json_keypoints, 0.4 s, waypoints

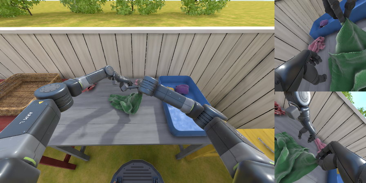R 519 -19 952, 17 1 -98, 98 9 17, 0, tips 15 40 124, 22 52 126, 4 51 126, -13 47 121, -28 49 109. L 640 88 864, 2 -5 -100, -44 90 -5, 45, tips 15 -17 124, 21 -77 125, 4 -77 126, -13 -77 122, -28 -79 109. Base. Head 0 43. Camera 96 0 1386, 70 0 -71, 0 -100 0
{"right": {"points": [498.3, -21.0, 1070.5, 509.2, -20.1, 950.6, 528.9, -18.3, 954.1], "thumb": [15.3, 39.6, 123.8], "index": [22.2, 52.4, 126.3], "middle": [3.8, 51.0, 125.5], "ring": [-12.7, 47.1, 121.2], "little": [-28.0, 48.7, 109.4]}, "left": {"points": [637.5, 93.8, 984.2, 625.5, 117.0, 862.7, 654.1, 58.6, 866.1], "thumb": [14.8, -16.8, 124.5], "index": [20.6, -76.9, 125.3], "middle": [3.7, -77.1, 125.7], "ring": [-12.9, -77.2, 121.8], "little": [-28.0, -79.4, 109.4]}, "base": [0.0, 0.0, 0.000], "head": [0.000, 0.750]}

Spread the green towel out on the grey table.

{"right": {"points": [499.1, -21.6, 1071.5, 510.3, -20.6, 951.7, 529.9, -18.9, 955.2], "thumb": [19.6, 71.9, 105.8], "index": [19.0, 31.2, 115.8], "middle": [4.8, 40.7, 119.7], "ring": [-12.7, 47.4, 121.1], "little": [-28.0, 49.3, 109.4]}, "left": {"points": [638.1, 93.5, 984.6, 626.0, 117.1, 863.0, 654.8, 58.4, 866.4], "thumb": [15.0, -16.8, 124.5], "index": [20.9, -77.3, 125.8], "middle": [3.6, -77.4, 125.7], "little": [-28.0, -79.5, 109.4]}, "base": [0.0, -0.1, 0.000]}
